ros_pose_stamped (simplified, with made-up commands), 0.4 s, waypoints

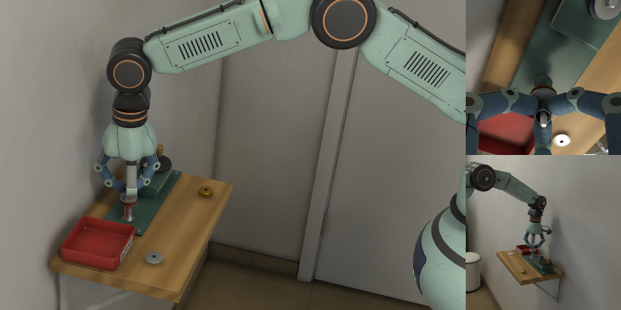R 588 217 61, 0 0 -100, -100 -1 0, 12, tips 0 -15 131, 12 7 131, -12 6 131. Camera 141 1182 780, 22 -83 -51, -95 -31 9
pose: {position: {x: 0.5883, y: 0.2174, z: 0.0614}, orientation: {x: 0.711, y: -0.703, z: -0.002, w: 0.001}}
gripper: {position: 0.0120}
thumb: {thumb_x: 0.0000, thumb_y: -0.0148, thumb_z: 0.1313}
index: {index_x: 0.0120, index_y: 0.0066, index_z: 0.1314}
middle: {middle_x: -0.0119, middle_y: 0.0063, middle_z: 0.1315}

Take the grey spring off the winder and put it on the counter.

pose: {position: {x: 0.5859, y: 0.2155, z: 0.1101}, orientation: {x: 0.711, y: -0.703, z: -0.002, w: 0.001}}
gripper: {position: 0.0000}
thumb: {thumb_x: 0.0000, thumb_y: -0.0106, thumb_z: 0.1288}
index: {index_x: 0.0051, index_y: 0.0030, index_z: 0.1268}
middle: {middle_x: -0.0048, middle_y: 0.0028, middle_z: 0.1268}
